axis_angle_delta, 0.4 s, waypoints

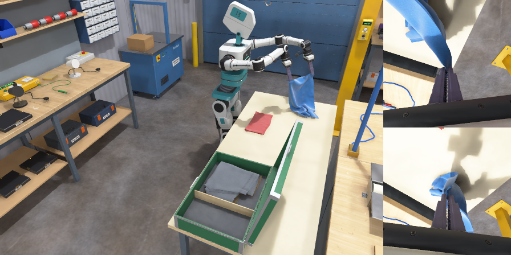R 540 -50 296, 36 0 -93, -40 90 -15, 4. L 682 127 297, 37 1 -93, -44 88 -17, 4. Base. Camera 842 -2290 1319, -40 72 -57, 89 46 -4

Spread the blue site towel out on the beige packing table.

right position: 0.7 -1.9 4.6; rotation: -0.36 -0.73 0.58 1.8; gripper: 0.0
left position: -2.3 0.1 4.5; rotation: -0.42 -0.06 0.90 11.0; gripper: 0.0
base: 0.0 0.0 0.0
